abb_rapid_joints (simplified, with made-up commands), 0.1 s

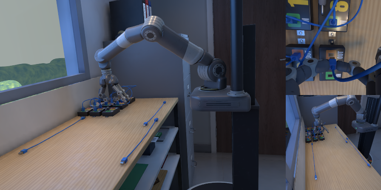R joints -38 49 -54 84 -117 -85 1, 657 32 71, -8 -3 -100, -100 -3 8, 9, tips 0 -19 157, 30 102 174, 0 14 159, -30 99 175. Torso joints 708. Base. Camera -11 1330 378, 33 -92 -19, -94 -32 -9
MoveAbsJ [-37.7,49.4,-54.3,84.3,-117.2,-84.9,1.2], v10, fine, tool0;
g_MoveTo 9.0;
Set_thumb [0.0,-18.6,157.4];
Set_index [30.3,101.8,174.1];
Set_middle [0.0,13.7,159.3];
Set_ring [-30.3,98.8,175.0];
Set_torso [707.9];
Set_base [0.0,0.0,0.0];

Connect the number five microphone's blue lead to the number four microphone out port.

MoveAbsJ [-36.8,50.8,-53.4,83.9,-116.6,-84.5,0.7], v80, fine, tool0;
g_MoveTo 0.0;
Set_thumb [0.0,5.3,141.4];
Set_index [30.3,107.7,169.7];
Set_middle [0.0,-22.3,131.2];
Set_ring [-30.3,99.2,174.9];
Set_base [0.1,0.0,0.0];
